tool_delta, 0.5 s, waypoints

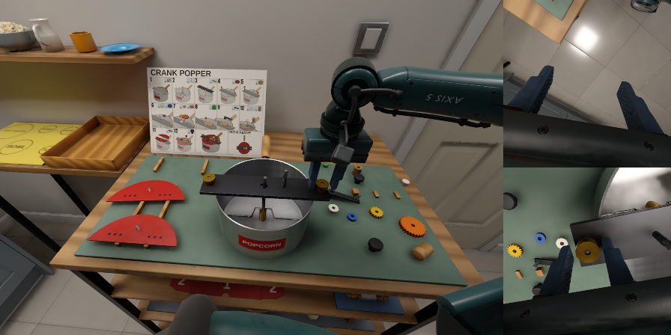R 153 315 319, 0 100 -1, -100 0 4, 36. L -427 281 160, 1 100 0, 31 0 -95, 78. Base. Head -13 41. Camera 1313, 0 65 76, 100 0 0

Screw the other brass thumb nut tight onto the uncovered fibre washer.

R500500500500500499464 L501500500500501499500 B500500500 E501500
